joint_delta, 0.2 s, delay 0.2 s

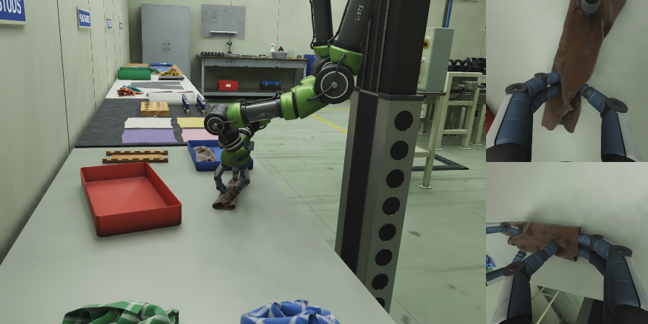R joints 9 -19 80 78 -68 66, 345 -93 848, 20 45 -87, -35 -80 -49, 30, tips 0 -24 145, 12 23 147, -12 23 147. L joints -26 5 70 15 -104 9, 391 19 850, 10 -20 -97, -97 21 -15, 21, tips 0 20 146, 12 -18 146, -12 -18 147. Torso joints 830. Base. Camera 637 1257 1316, -22 -93 -29, -98 21 4

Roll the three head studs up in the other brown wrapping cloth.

R475505497510520505498t500500500i500497500m500498499 L500501498500501499499t500499500i500500500m500501500 B500500500
